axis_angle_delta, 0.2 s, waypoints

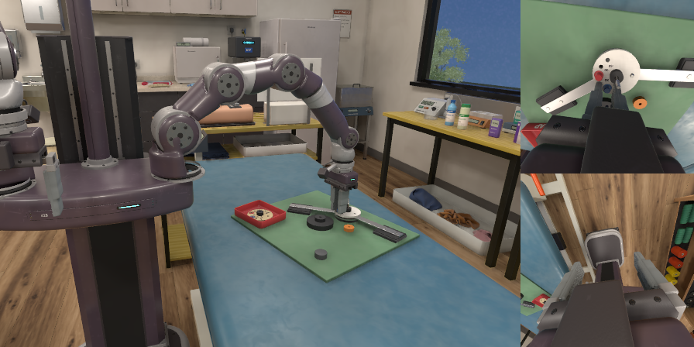R 341 -75 277, 0 0 -100, 0 -100 0, 94. L 21 671 47, 0 1 -100, 97 23 0, 20. Base. Camera 943 119 518, -90 29 -33, 30 95 1

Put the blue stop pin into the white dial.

right position: 0.0 0.0 0.0
left position: 0.1 0.0 0.0; rotation: 0.14 0.99 -0.01 0.2; gripper: 2.0
base: 0.0 0.0 0.0
